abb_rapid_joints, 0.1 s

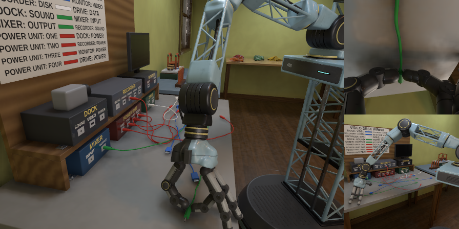R joints -8 69 34 84 -38 20 -98, 743 479 13, 11 39 -91, -87 48 10, 4, tips 0 -16 157, 30 112 168, 0 11 161, -30 96 176. Torso joints 581. Camera 848 884 421, -12 -93 -35, -99 12 2
MoveAbsJ [-7.7,69.2,34.4,84.3,-38.1,19.9,-97.7], vmax, fine, tool0;
g_MoveTo 4.4;
Set_thumb [0.0,-16.4,156.7];
Set_index [30.3,111.7,167.6];
Set_middle [0.0,11.3,160.6];
Set_ring [-30.3,95.6,175.8];
Set_torso [581.5];

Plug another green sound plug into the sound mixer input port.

MoveAbsJ [-7.2,67.2,35.0,85.4,-37.8,20.7,-97.4], vmax, fine, tool0;
g_MoveTo 0.0;
Set_thumb [0.0,0.2,146.5];
Set_index [30.3,104.5,171.8];
Set_middle [0.0,-15.6,140.6];
Set_ring [-30.3,94.0,176.4];
